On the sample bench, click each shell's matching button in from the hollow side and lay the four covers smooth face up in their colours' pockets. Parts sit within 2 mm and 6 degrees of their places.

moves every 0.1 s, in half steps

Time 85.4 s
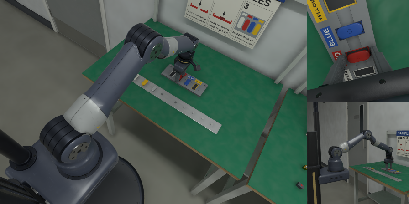C557 R548712427501600500441500419051e500608372

R498500499
hold
R499500497500500500490
hold
hold
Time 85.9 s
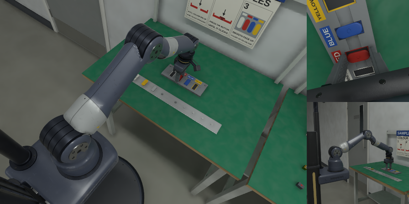C557 R548712427500600500441500419044e500609372

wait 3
R501500498
hold
R504500497
R504500495
R505500494
R505500494
hold
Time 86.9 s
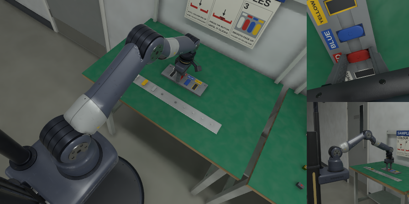C557 R549712426500600500441500419044e501609372

R502500496
hold
R502500496500500500507
hold
hold
R498500499
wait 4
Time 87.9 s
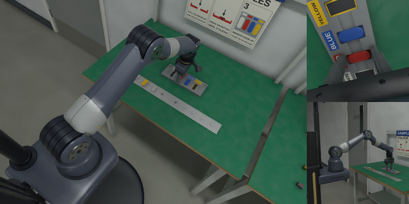C557 R550712426500600500441500419051e501609372

R496492498
R489484499497500497500
R468474498493500490500
R446468497490500484503
R424470498484500477500
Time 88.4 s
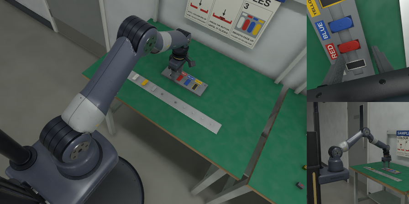C557 R541706425509599494441500419054e495602372

R407480496481500474500
R398490497480500471500
R396496496479502470500
R396500496477502469500
R399502495479500470500
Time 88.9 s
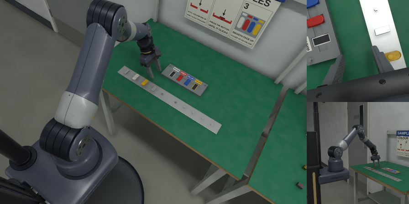C557 R514705425535590475441500419054e473595380

R401502496478500472500
R401504496480500473500
R420506496484500477500
R436506495486502483500
R462506496492502490500
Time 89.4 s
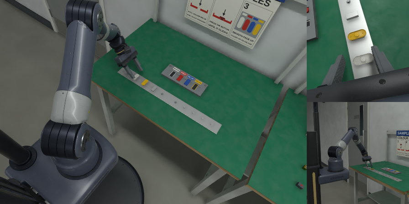C557 R492706424553575461441500419054e455600388

R484506497497500497500
hold
R499500497500500500500
hold
hold
hold
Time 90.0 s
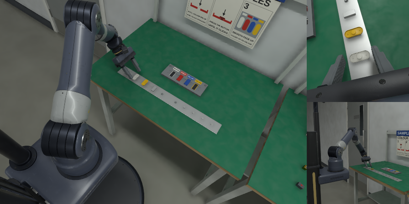C557 R490707424554574461441500419054e453601389

R504504497
R504510497
R502516496500498500500
R503518495
R503512495
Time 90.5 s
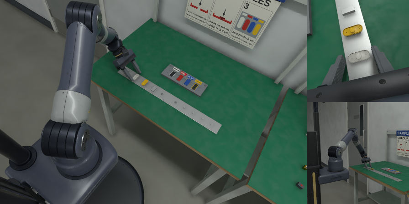C557 R491711423554574461442500419054e454603390

R502506496
hold
hold
R501498498500500500487
hold
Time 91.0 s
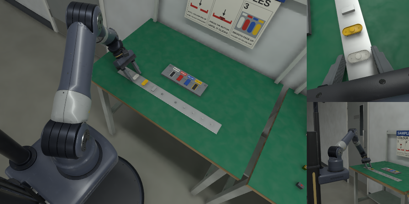C557 R491711423554574461442500419048e454604390

hold
hold
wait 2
R499496497501500503500
R498492499504500506500
R498488499513498515500
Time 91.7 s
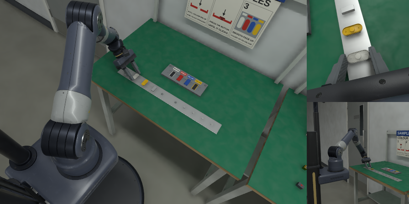C557 R491711423552577462442500419044e454603390

R497488501519498525500
R495490502525500536500
R494494504530500545500
R494496504532498546500
R494496504532500546500
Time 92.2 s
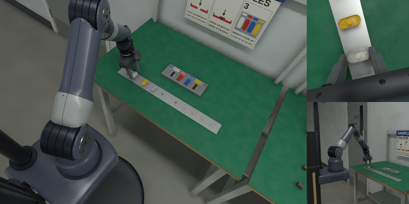C557 R489709425520597486442500418044e462590379

R492498503532500546500
R493500501532498546500
R493500501533498548500
R495500502533500548500
R495502502530500545500
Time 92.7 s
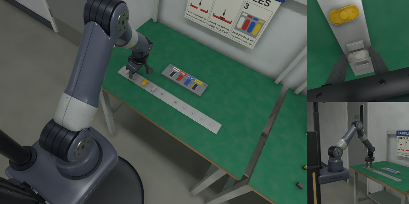C557 R487709426478596515442500418044e475586371

R495502502530500540500
R495504502524500533500
R498508499518500524500
R498506499512498517500
R499504497507498510500
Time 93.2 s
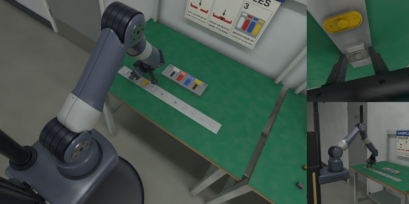C557 R487711426456584531442500418044e486590369

R501502498
R502500496
R505498494499500497500
R508498493496500494500
R509498491489502486500
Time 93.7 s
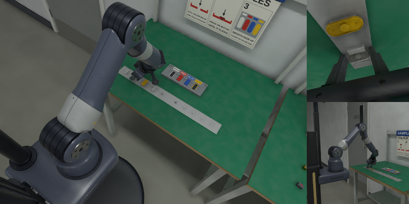C557 R488711426458586529442500418044e486591369

R509498491484500477500
R509496491480500471500
R511496490478500468500
R511498490478500468500
R511500492478500468500
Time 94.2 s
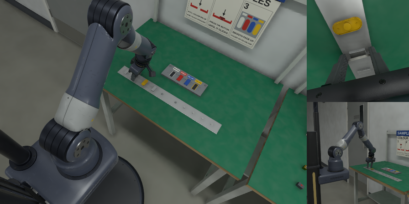C557 R491711424483598512442500418044e478586370

R511500492479502470500
R510502493483502475500
R507502494489500482500
R504502495493500490500
R502500496497500497500
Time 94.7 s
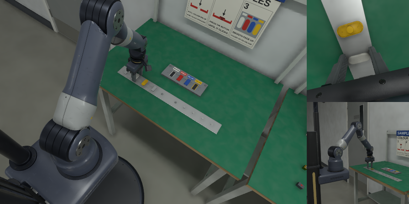C557 R492711423500600500442500419044e472587373

hold
R501500498
hold
R501498498
R503492499
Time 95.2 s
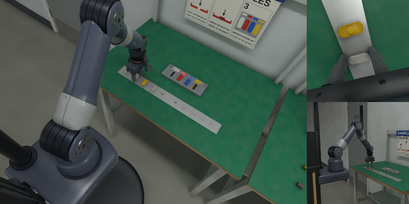C557 R493711423500600500442500418044e472587373

R507484499
R527474504
R549468509
R574472512
R591480518
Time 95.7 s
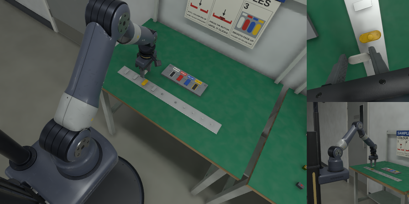C557 R505705425500600500442500418044e476586371

R599490520
R599498520
R599502520
R595504518
R579506515
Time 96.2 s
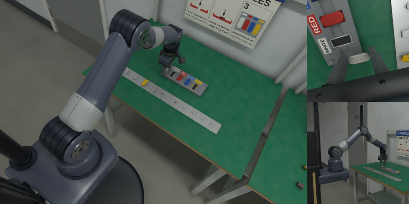C557 R532705431499600500442499418044e490598373

R558506512
R537504506
R517504501
R504502500
hold
